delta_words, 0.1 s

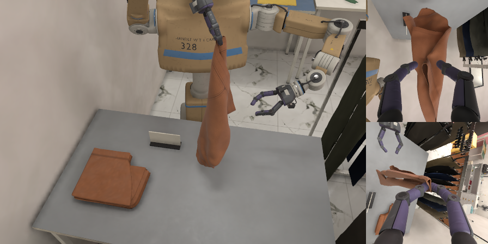R 90 486 773, 38 74 -55, 4 -61 -79, 0, tips 0 -3 146, 0 12 148. L 258 811 798, -88 45 -12, 14 -1 -99, 39, tips 0 28 146, 0 -28 147. Base. Camera 1177, -3 74 67, 100 4 0

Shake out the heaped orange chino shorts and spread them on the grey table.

R up 1 tipaway 0t500528482i500457470 L left 23 up 13 away 3 ccw 1 tipleft 2 open 1t500500501i500500500 B500500500
